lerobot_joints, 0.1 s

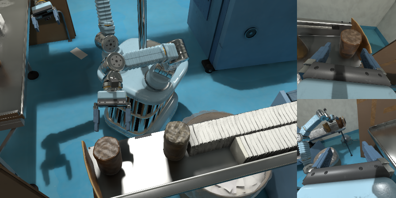R joints 22 -24 -13 111 60 84 92, 351 -298 964, 61 78 -16, 76 -63 -16, 94. L joints 16 24 50 70 89 -70 62, 669 311 979, 76 48 -44, 53 -85 0, 94. Torso joints 253. Camera 1007 651 1728, -53 -31 -79, -51 86 0
{"right_j1.pos": 22.1, "right_j2.pos": -24.4, "right_j3.pos": -13.0, "right_j4.pos": 110.7, "right_j5.pos": 59.8, "right_j6.pos": 84.3, "right_j7.pos": 92.1, "right_grip.pos": 100, "left_j1.pos": 15.8, "left_j2.pos": 23.6, "left_j3.pos": 49.5, "left_j4.pos": 69.5, "left_j5.pos": 89.5, "left_j6.pos": -70.1, "left_j7.pos": 62.3, "left_grip.pos": 100, "t1.pos": 252.8}

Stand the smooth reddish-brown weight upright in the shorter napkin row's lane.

{"right_j1.pos": 22.1, "right_j2.pos": -24.4, "right_j3.pos": -13.0, "right_j4.pos": 110.7, "right_j5.pos": 59.8, "right_j6.pos": 84.3, "right_j7.pos": 92.0, "right_grip.pos": 100, "left_j1.pos": 16.8, "left_j2.pos": 27.3, "left_j3.pos": 49.3, "left_j4.pos": 65.8, "left_j5.pos": 89.1, "left_j6.pos": -65.1, "left_j7.pos": 58.6, "left_grip.pos": 100, "t1.pos": 252.8}
